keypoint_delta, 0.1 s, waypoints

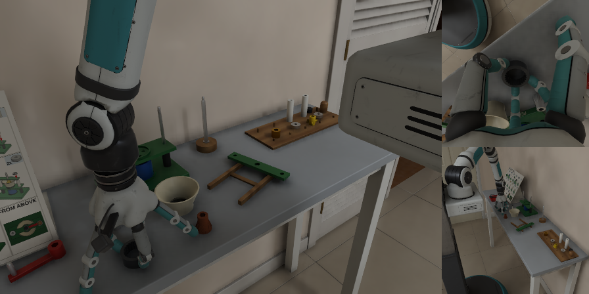R -168 418 382, 0 100 0, -60 0 80, 47, tips 0 -31 146, 94 -31 142, 19 26 146, -19 26 146, -100 -32 140. Base. Camera 1288, -2 49 87, 100 4 0

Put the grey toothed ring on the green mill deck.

R500499500492501511509501488t500507497i496501502m496494497r504495498l499500500 B500500500
